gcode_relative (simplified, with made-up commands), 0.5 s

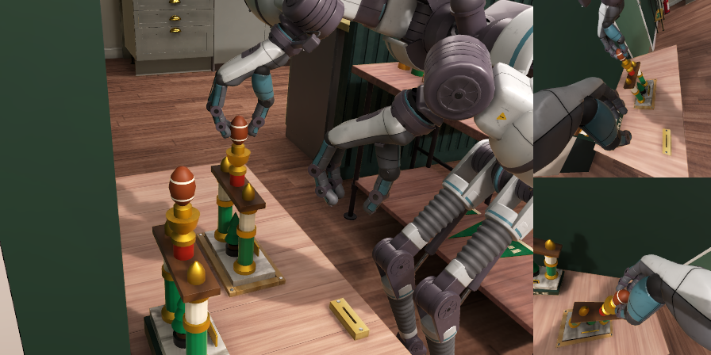R 734 87 313, 0 0 -100, 88 -47 0, 25, tips 19 37 152, 35 84 154, 8 81 154. L 657 361 295, 0 0 -100, -57 82 0, 37, tips 21 -29 153, 33 -87 154, 9 -87 155. Base. Camera 1096 944 698, -39 -79 -47, -91 41 6

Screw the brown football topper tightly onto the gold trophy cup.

T1 G91 G1 X-0.1 Y0.5 Z-0.1 A0.0 B0.0 C-12.8 S10.4
T2 G91 G1 X0.0 Y0.0 Z0.0 A0.0 B0.0 C0.0 S38.0
